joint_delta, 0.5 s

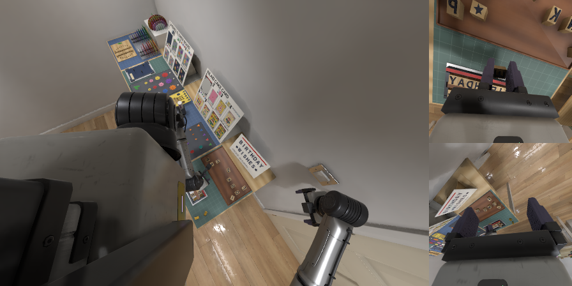R joints 48 6 -56 84 43 -107 58, 517 8 1169, 0 0 -100, 0 -100 0, 94. L joints -9 37 -75 107 -23 -81 -61, 119 186 894, 35 24 -91, 57 -82 0, 25. Torso joints 732. Base. Head 85 68. Camera 165 57 1776, 3 37 -93, 100 -9 0

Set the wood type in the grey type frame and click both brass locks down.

L333391689482538372871494 B500500500
